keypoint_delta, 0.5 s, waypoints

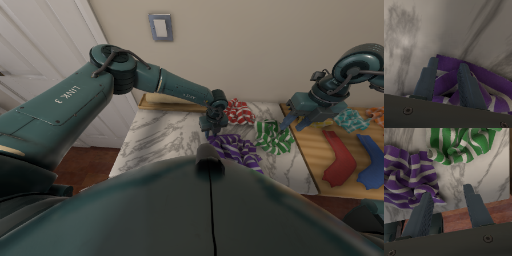R 331 343 251, -1 100 -1, 100 1 -10, 41. L 88 509 324, 1 100 -1, 97 -1 25, 27. Base. Head 6 54. Camera 1375, 0 81 58, 100 0 0

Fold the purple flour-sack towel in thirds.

R499500500501500500501499500 L507509503499500499499500499 B500500500 E500500
